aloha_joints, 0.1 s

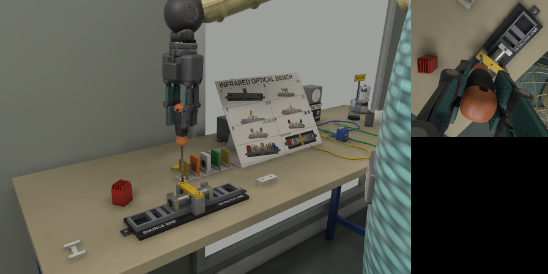R joints 140 62 35 124 103 69 143, 600 -342 232, 3 3 -100, -100 8 -3, 31. Torso joints 777. Camera 213 299 433, 43 -85 -32, -89 -45 0
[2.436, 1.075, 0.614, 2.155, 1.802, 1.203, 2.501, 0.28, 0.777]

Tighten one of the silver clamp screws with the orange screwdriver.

[2.447, 1.068, 0.594, 2.156, 1.805, 1.187, 2.710, 0.19, 0.777]
